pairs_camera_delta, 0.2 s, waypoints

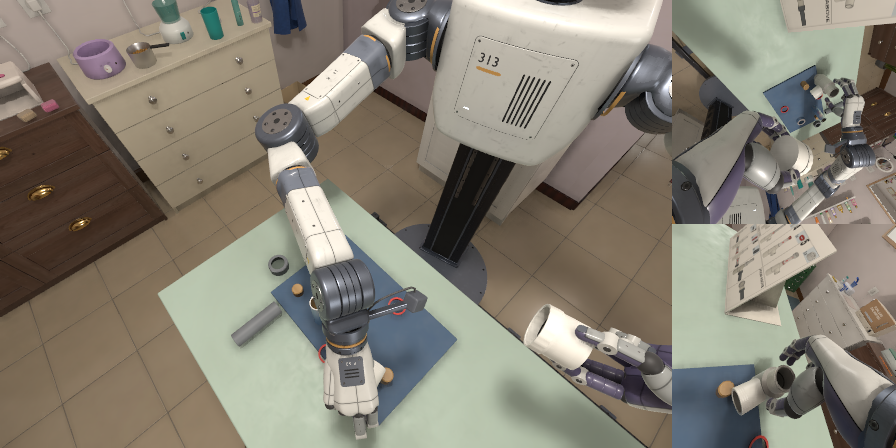R 41 282 540, 4 56 83, 10 82 -56, 62, tips 15 8 125, 24 85 126, 6 85 125, -10 40 66, -21 39 60. L 281 142 383, -82 -45 35, -4 -56 -83, 47, tips 15 -15 124, 24 -78 125, 6 -77 125, -10 -42 56, -22 -42 51. Base. Camera 1529, -4 -56 -83

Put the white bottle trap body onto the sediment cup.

R: position x=+0 y=+0 z=+0 grip=-22 thumb thumb_x=+0 thumb_y=+12 thumb_z=+0 index index_x=+0 index_y=-11 index_z=+0 middle middle_x=+0 middle_y=-12 middle_z=+0 ring ring_x=+0 ring_y=+0 ring_z=+0 little little_x=+0 little_y=+0 little_z=+0 | L: grip=-15 thumb thumb_x=+4 thumb_y=-40 thumb_z=-12 index index_x=-2 index_y=+21 index_z=-4 middle middle_x=+0 middle_y=+20 middle_z=-6 ring ring_x=+0 ring_y=+0 ring_z=+1 little little_x=+1 little_y=+1 little_z=+1 | base forward=+0 left=+0 turn_left=+0.0
